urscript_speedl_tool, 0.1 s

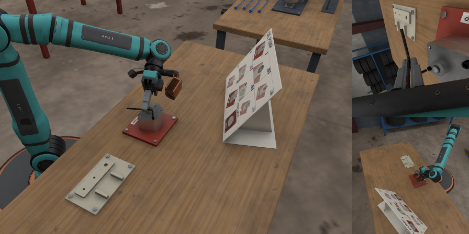R -104 694 839, -18 49 -85, 4 87 49, 4. Camera 815, 1 66 75, 100 -1 0

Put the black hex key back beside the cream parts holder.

speedl(in_tool([0.030, -0.045, 0.097, -0.67, 0.63, 0.44]), a=5)
rq_move(255)
